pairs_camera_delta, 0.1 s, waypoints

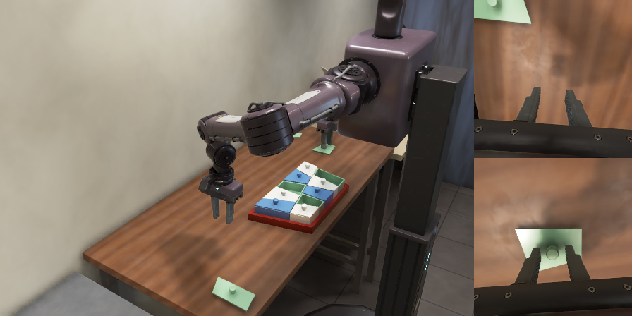R 386 -60 1957, 1 89 46, 65 -36 67, 36. L -41 168 1308, 1 88 47, -83 -26 50, 36. Base. Camera 1739, -1 -89 -46

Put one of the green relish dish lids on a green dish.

R: position x=-1 y=+2 z=+1 rotation rx=+0.1 ry=+0.4 rz=+0.4 grip=-26 | L: position x=+0 y=+0 z=+0 rotation rx=-0.4 ry=+0.2 rz=-0.1 | base forward=+0 left=+0 turn_left=+0.0
